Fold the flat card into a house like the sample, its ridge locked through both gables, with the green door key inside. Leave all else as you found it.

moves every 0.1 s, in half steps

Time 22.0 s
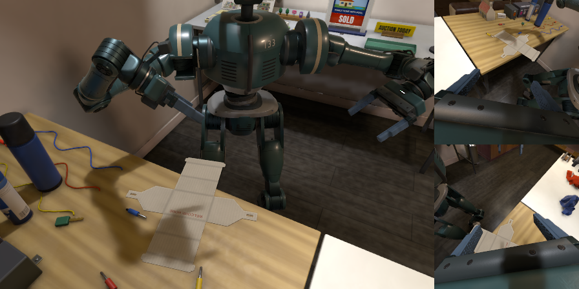C542 R487600387575566501530467410110e406611428 L597619397421557477473502596110e657617476

B505500509
hold
hold
hold
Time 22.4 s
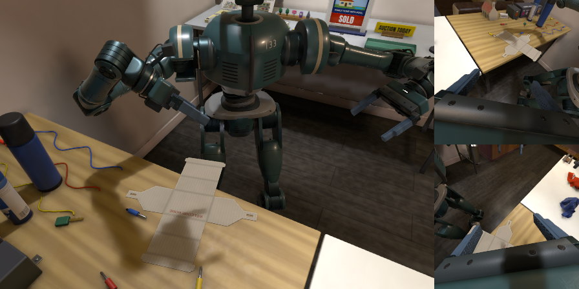C542 R489599385575566502532467411110e407611425 L598619397421557476472502596110e657617477

hold
hold
R500500500500502500460
R496506495503506503460
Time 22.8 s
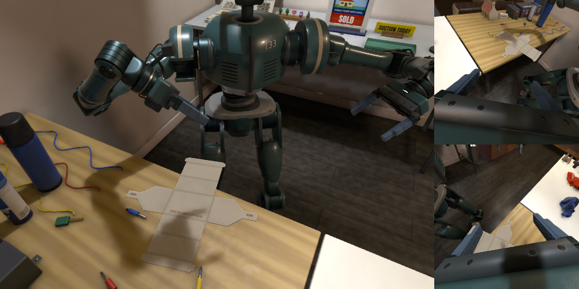C542 R489600385575566501531468410104e407611425 L598619397421557476472502596110e657617477

R489512490509512505460
R482520484514522507460
R478526479517528510463
R477528478518530512500
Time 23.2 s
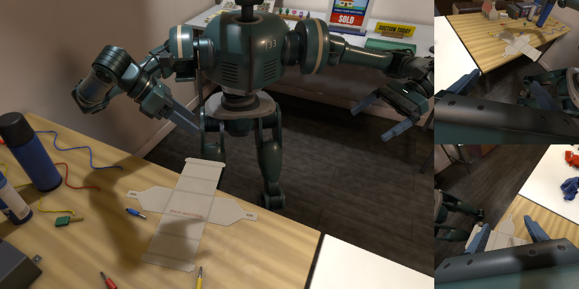C542 R485604381570571497516480403068e406610427 L598619397421557476472502596110e657617477

R477528478518530512500
R476528480517532510500
R473526479517532510500
R473528479517532510500
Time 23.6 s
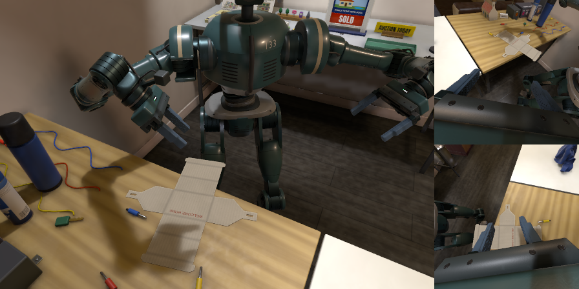C542 R479611377563577491493494400054e404609429 L598619397421557476472502596110e657617477

R474528481515532509500
R472528482515532509500
R470526483515532509500
R470526483515532509500
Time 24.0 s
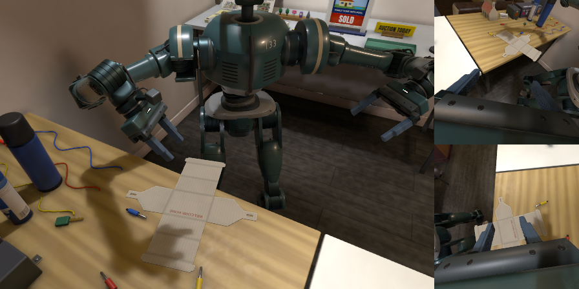C542 R473617372555582486469504405054e403609431 L598619397421557476472502596110e657617477

R470526483515534509500
R468524483513534510500
R467526486512532508500
R466526489512534508500
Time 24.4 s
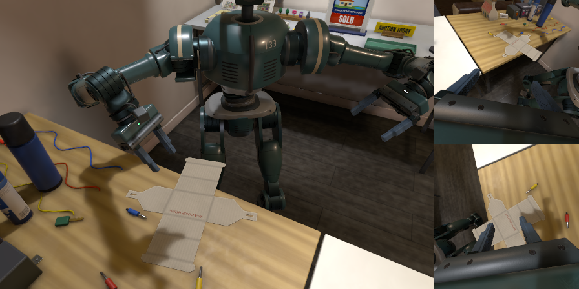C542 R466623369545587482445511417054e401608433 L598619397421557476472502596110e657617477

R466526489512534508500
R466524487510534509500
R464524488510534509500
R465522490510534507500
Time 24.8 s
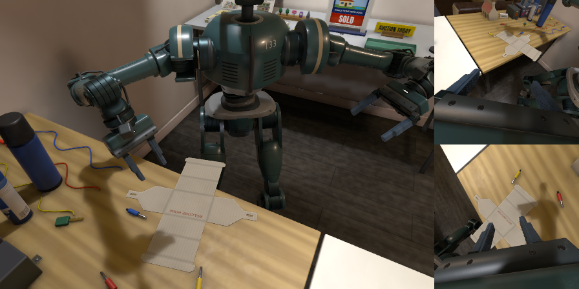C542 R458628366535591479425514435054e400608435 L598619397421557476472502596110e657617477

R463522490510536507500
R463522490510536507500
R462522493508536507500
R463522495506534508500
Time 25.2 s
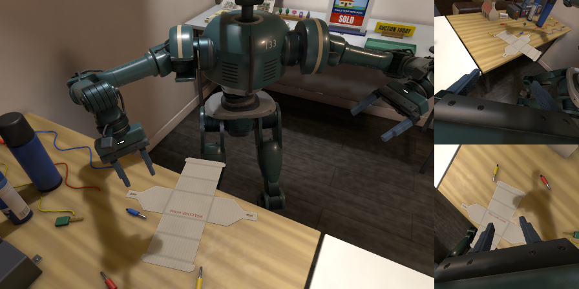C542 R450633365524594477409513460054e399608436 L598619397421557476472502596110e657617477

R463520495506534508500
R460520494506536508500
R459520496505536506500
R460520498505536506500
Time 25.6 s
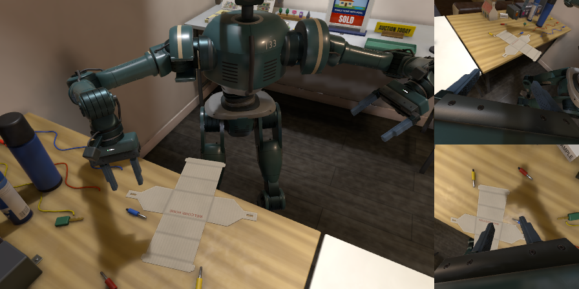C542 R441637364512596476401509486054e398608438 L598619397421557476472502596110e657617477

R460518498503536507500
R458518499501536508500
R458516499501536508500
R459516501501536508500
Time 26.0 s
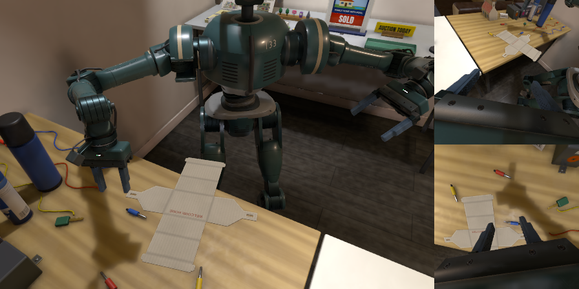C542 R432641363500597476401503514054e397608440 L598619397421557476472502596110e657617477

R457516502501536508500
R455514503500536509500
R458514504500536509500
R459512505499536507500
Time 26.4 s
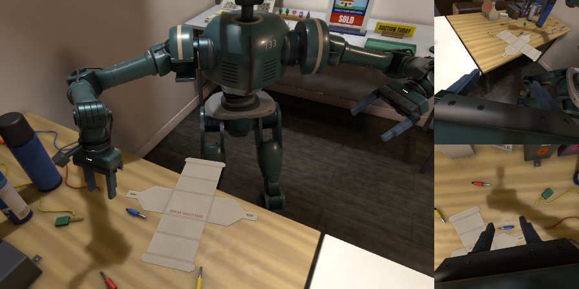C542 R422645364487597478409497541054e397608441 L598619397421557476472502596110e657617477

R457512506497536508500
R455512507496534511500
R457512506496534511500
R457510506495536509500
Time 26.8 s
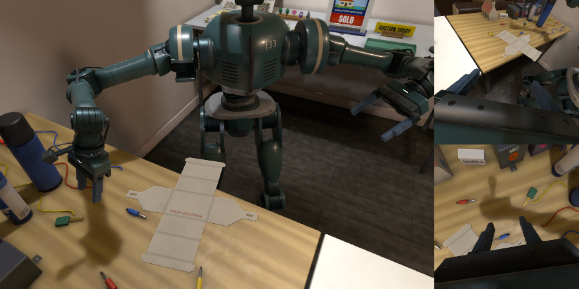C542 R412647365475595481424493564054e396608443 L598619397421557476472502596110e657617477

R456508509493536510500
R457508511492534512500
R458508510492534512500
R458508510491534510500
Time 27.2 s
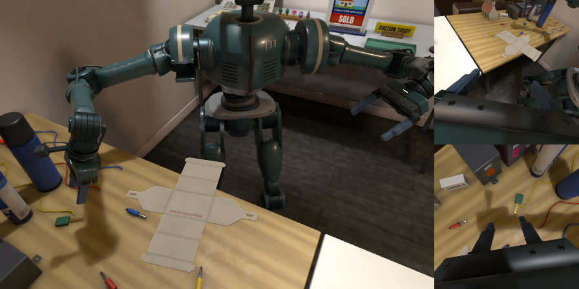C542 R402649367462591484444492583054e395608445 L598619397421557476472502596110e657617477

R458508510491534510500
R459510512490534511500
R461510511490532511500
R463512510489532514500
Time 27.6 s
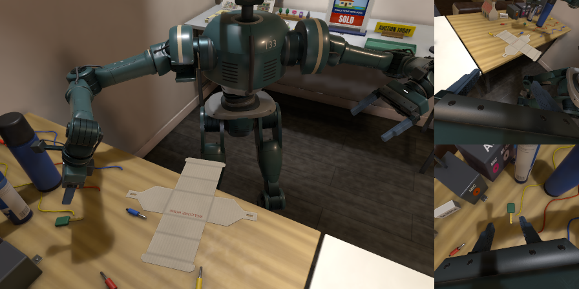C542 R395651370453587487465495593054e395609447 L598619397421557476472502596110e657617477

R465516509489532514500
R462530508491524509500
R458550508494516505500
R457574506495508504500e498506510
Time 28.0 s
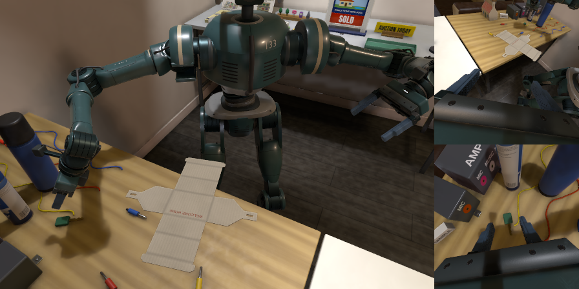C542 R384660372444582491484500599054e394610448 L598619397421557476472502596110e657617477

R466586502e500510504
R478568499e502512499
R488544499e502508499
R496520500
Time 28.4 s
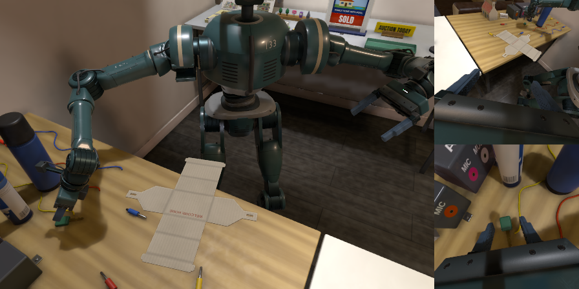C542 R380673372443582491484500599054e395612449 L598619397421557476472502596110e657617477

hold
hold
hold
R499500498
R496502495
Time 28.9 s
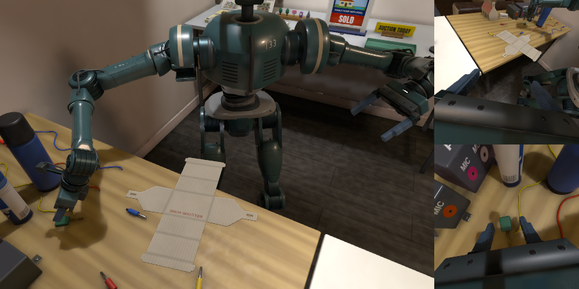C542 R380674372443582491484500599054e395612448 L598619397421557476472502596110e657617477

R494506492500498500500
R495508494
R497510497500498500500
R497510497500498500500
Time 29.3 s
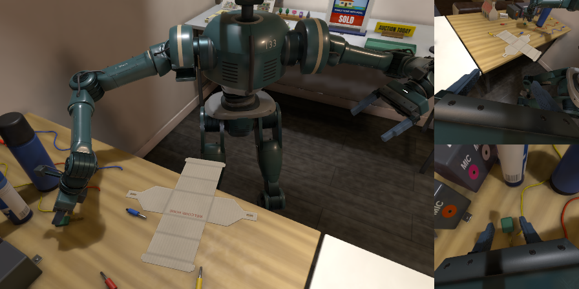C542 R379675370444582490483500598054e395613448 L598619397421557476472502596110e657617477

R499510498
R500512500
R500512500
R500510500
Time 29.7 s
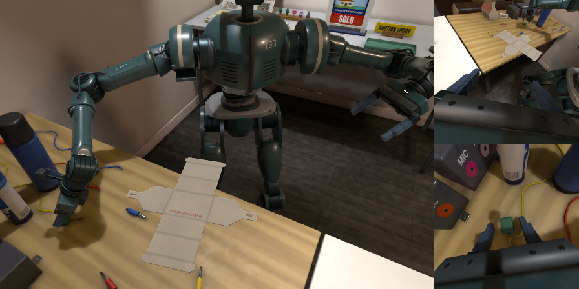C542 R379678370444582490482500598054e395614447 L598619397421557476472502596110e657617477

R500510500
R500512500
R500512500
R500512500
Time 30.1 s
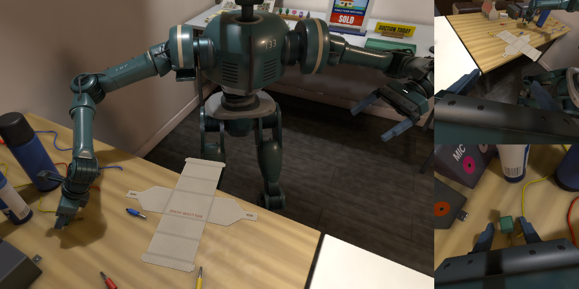C542 R379681370444582490482500598054e396615447 L598619397421557476472502596110e657617477

R500510500
R500510500
R500510500
R500512500
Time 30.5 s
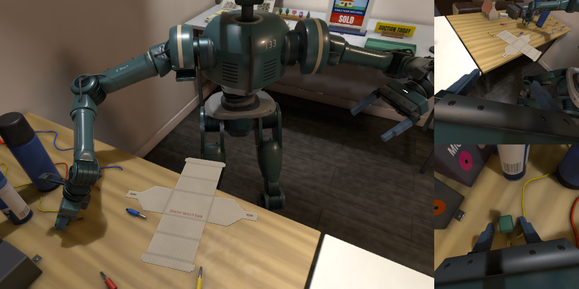C542 R379683370444582490482500598054e396616447 L598619397421557476472502596110e657617477

R500512500
R500512500
R500510500
R500500500
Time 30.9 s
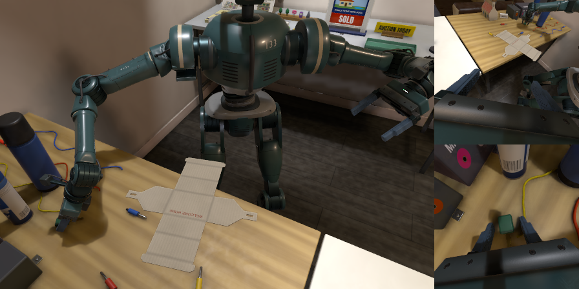C542 R379684370443582490482500598054e396616446 L598619397421557476472502596110e657617477

hold
hold
hold
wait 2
R500500500500500500463
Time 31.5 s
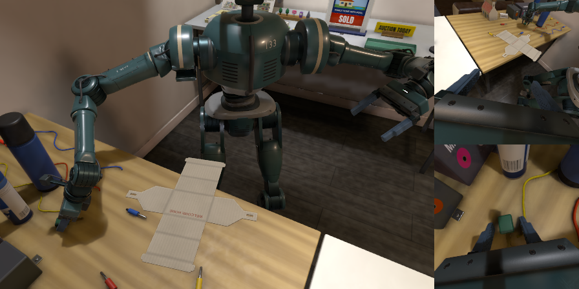C542 R379684370444582490482500598054e396616446 L598619397421557476472502596110e657617477

hold
hold
hold
hold
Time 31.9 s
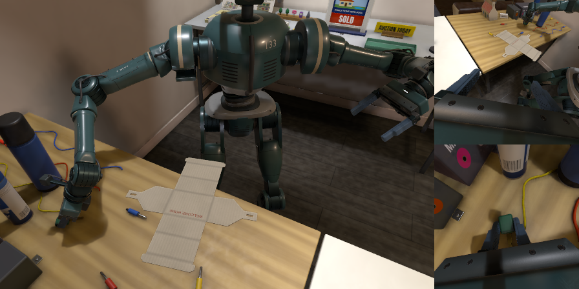C542 R379684370444582490482500598030e396616446 L598619397421557476472502596110e657617477

hold
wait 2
R510480502 L503504488492498497500
R521460502500498500500 L505510472484494494500
R529450502500488500500 L505516458478492490500
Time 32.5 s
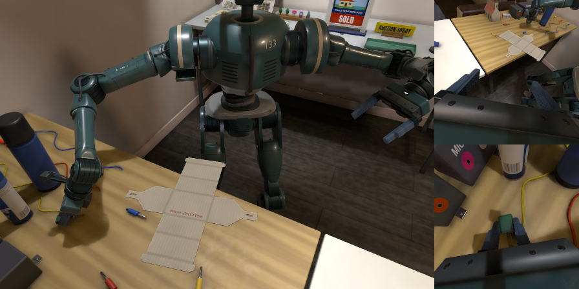C542 R381680370444582489482500598029e396615447 L599620394423557471470508595110e657618477

R535450500500476500500 L507518447472492486500
R538460501500468500500 L508516444467492484500
R539470500500466500500 L508516444466492482500
R544478500500464500500 L507514447468492482500
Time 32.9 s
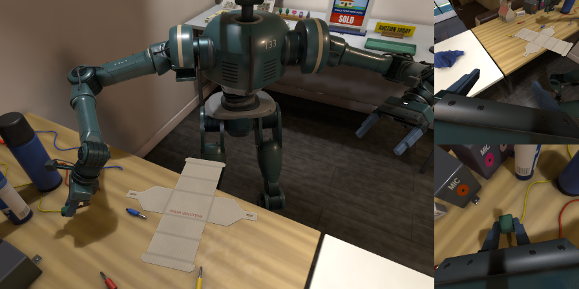C542 R389671371447582477461500592029e393610452 L600624382432557453467533588110e656620475

R546482499500464500500 L505512447468494482500
R548486500500464500500 L504510450468496482500
R549490502502464499500 L502506451468496482500
R549494502502464499500 L499504454468496482500
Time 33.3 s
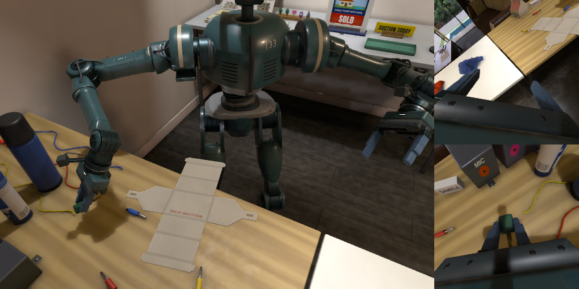C542 R399668371454582465439500580029e391607457 L601626372441553439470555577110e655624472

R551494501500464500500 L498502457469496481500
R551494501500464500500 L497500460469498479500
R551496501500464500500 L495498460469498479500
R551498501500464500500 L493494464470498478500
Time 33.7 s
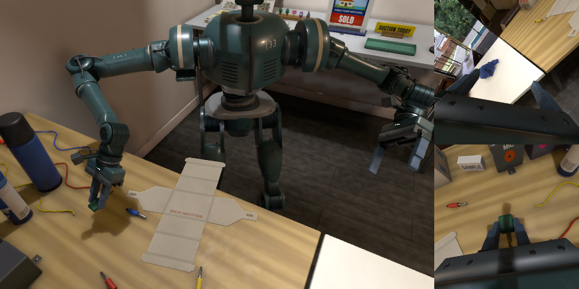C542 R411666371467582453418500557029e391605460 L600626361451544424480579558110e652628468

R552498503500464500500 L492492467470500478500
R552498503500464500500 L488490468469502479500
R552500503500464500500 L487488471470500478500
R552500503500464500500 L483486472470500478500
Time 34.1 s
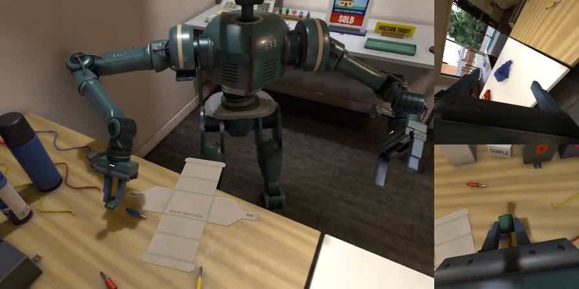C542 R423666372481582445405500532029e390603461 L598624354458533416495592539110e650633464

R553500505500464500500 L482484475470502478500
R553500505500464500500 L481484478470502478500
R553500505502464499500 L478482479470502478500
R553500505502464499500 L474480481470502478500
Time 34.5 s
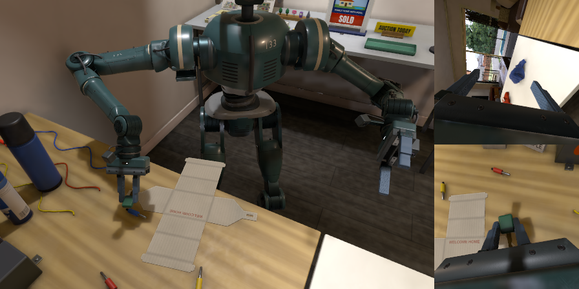C542 R435666373497582443400500505029e390603462 L593620348461520410512598516110e646638460

R553502505500464500500 L473478484470502478500
R553502507500464500500 L471478489470502478500
R553504507500464500500 L470476492470504478500
R553504507499464498500 L468476492470504478500
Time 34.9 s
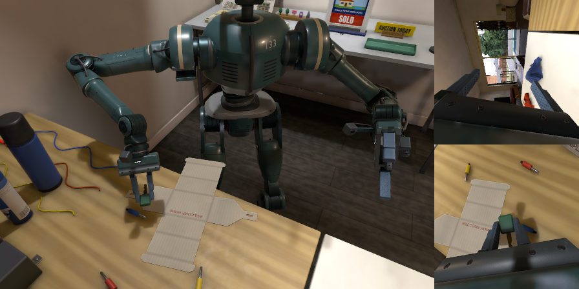C542 R447666375513582444403499477029e391605460 L587615346461506408529595494110e642643456

R552504508501464497500 L466476493470504478500
R552506508502464499500 L463478497470504478500
R552506508500464500500 L462476499470504478500
R552508508500464500500 L461476502470504478500
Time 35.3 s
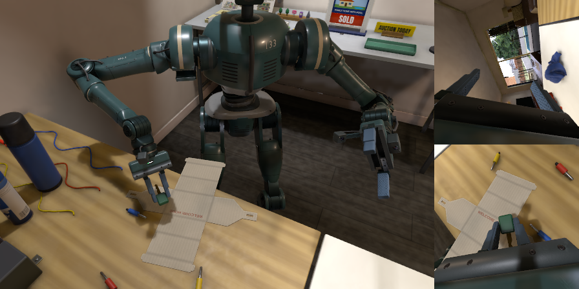C542 R458667376528582450413500451029e392608457 L579609345459492409544585472110e638646453

R551510510500464500500 L459474505469504479500
R550514508500464500500e508514474 L457476506469504481500
R548520509500464500500e511514471 L456476509471504480500
R545526508500466500500 L457478511470504478500
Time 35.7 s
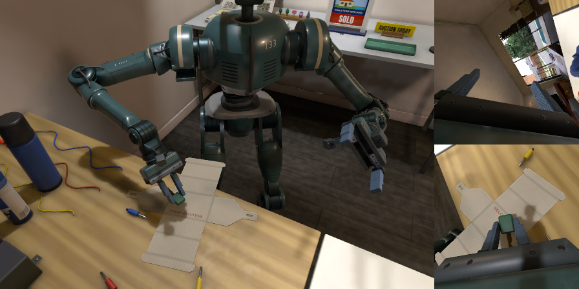C542 R469670378541582460429500429029e393611452 L569604346454478414556568453110e633648449

R542536510500470500500 L455478516469504479500
R536546506500482500500 L453478517469506481500
R528550503 L454478519469506481500
R519540503 L453482521469504481500
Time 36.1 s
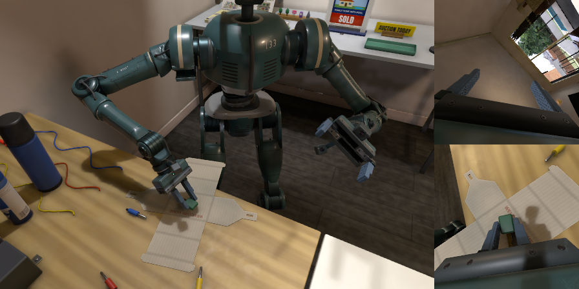C542 R477680380546582466441500420029e396617446 L559599350446466423563545437110e631649446

R510524502500500500515 L452482524468504482500
R503510501 L452482524468506482500
R500500500500500500535 L452484526469506481500
R499478498 L451486528469504481500
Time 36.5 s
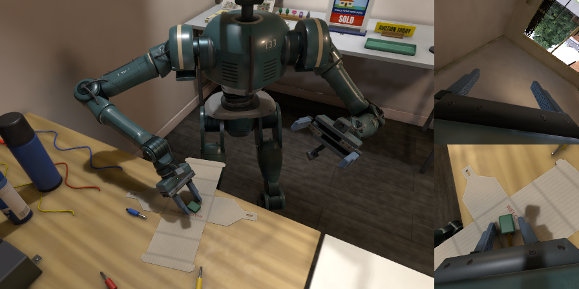C542 R479683380546582466441500420052e397619445 L548595355438457434565519427110e628650443

R496460491 L450488531468506482500
R481458467501492502500 L450490531468506482500
R465466441505482502500 L453492532468506482500
R455480424507476501500 L452494535468506483500
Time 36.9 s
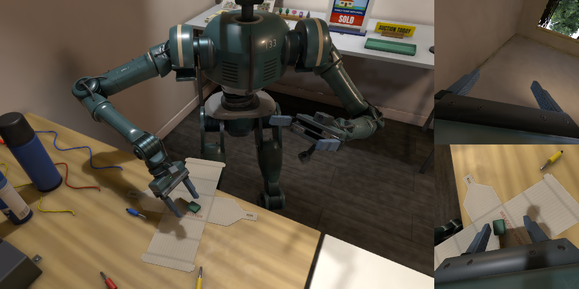C542 R474675373547583470446501416070e398617443 L537593362429452448563490423110e625649439

R453492420506472504500 L452494535468506483500
R452500418506472504500 L451496537468506483500
R451508421505472502500 L454498538467506484500
R451518421505474502500 L454502538467506484500
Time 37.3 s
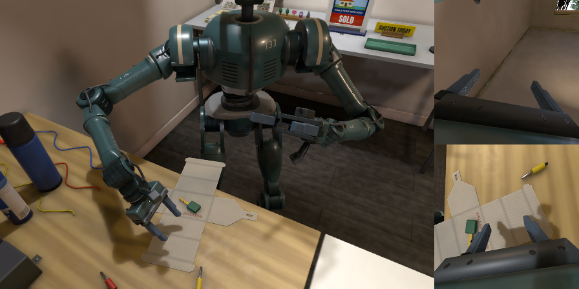C542 R465674357550585483462504408070e405620431 L528592369422450461558467426110e623648436

R454526426506476504500 L454504540467506484500
R469528450503484503500 L456506539467508484500
R482526475501494502500 L457506541467508484500
R489518490 L458508543467508484500
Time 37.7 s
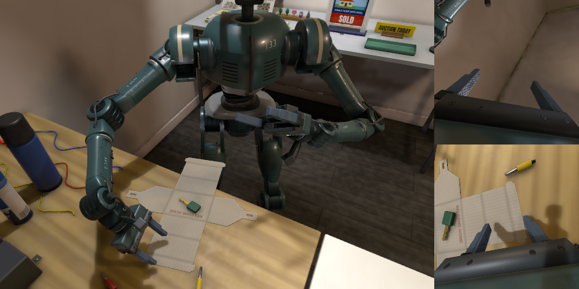C542 R457680344551586494477507403070e416623420 L516593379414453480548439436110e621646432

R497508497499500503500 L460510542467508486500e486494482
L461512539467508486500e484496483
L462514541467508486500e487490482
L462516541466508487500
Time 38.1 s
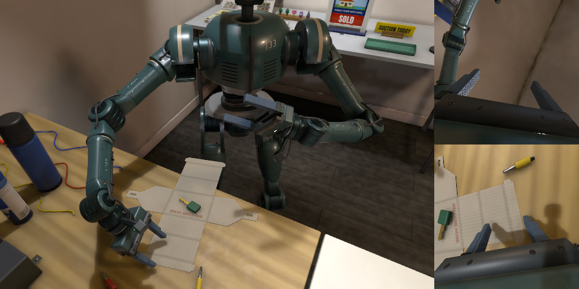C542 R457681343550586494477507403070e416623420 L507596388408460497536420452110e618644428

L466518537468508488500
L481512522481504491500
hold
L501500502
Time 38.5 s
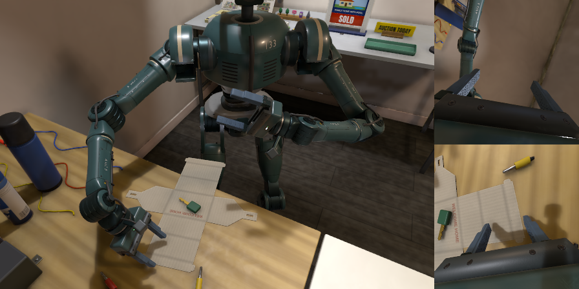C542 R457681343550586494477507403070e416623420 L503598394406466506530411464110e616642425

hold
L497502503498502501500
L486510517487504495500
L474518531474508490500
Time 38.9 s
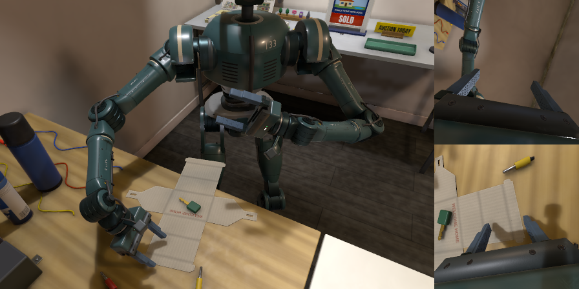C542 R457681343550586494477507403070e416623420 L501599395406468508528410468110e616642425

L469522538466510489500
L469524538466508487500
L471528537466510487500
L474528536466510489500
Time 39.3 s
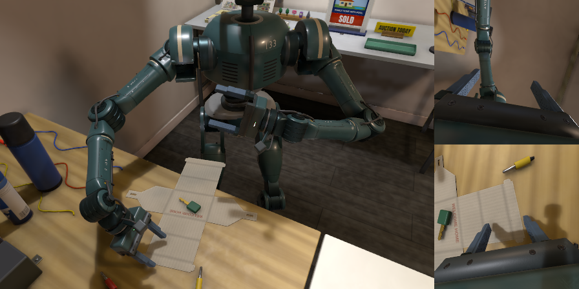C542 R457681343550586494477507403070e416623420 L495605404404481522518402491110e613638420

L475530533466510489500
L477532532466510487500
L479532531466510489500
L480532529466512489500
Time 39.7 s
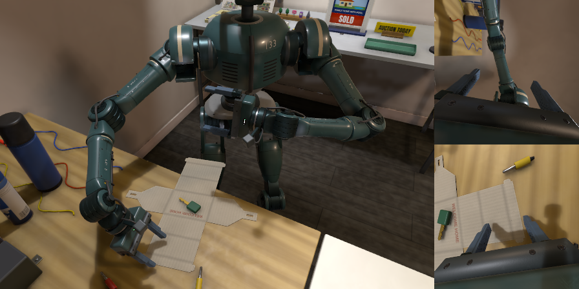C542 R457681343550586494477507403070e416623420 L489612411405496532509402516110e610634417

L482534528466512489500
L482534528466512489500
L483534525466512489500
L486536522466512489500
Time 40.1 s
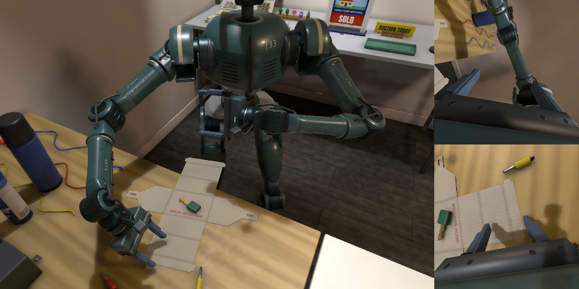C542 R457681343550586494477507403070e416623420 L485619417409514540503409540110e606629413

L487536521466512489500
L489536520466512489500
L490536517466512489500
L491536515466512489500
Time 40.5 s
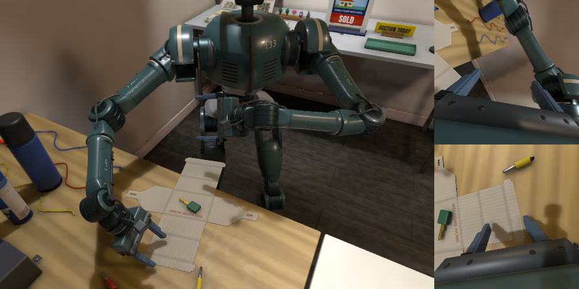C542 R457681343550586494477507403070e416623420 L483628421415532542501422562110e603624409

L491536515466512489500
L492536512466512489500
L495534509467514491500
L495534509469514490500
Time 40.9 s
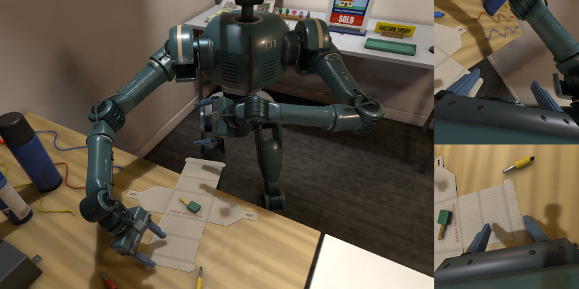C542 R457681343550586494477507403070e416623420 L481636424422550539503440580110e598618406

L496534506468512488500
L496532506466512489500
L497532503466514489500
L499532503468514488500
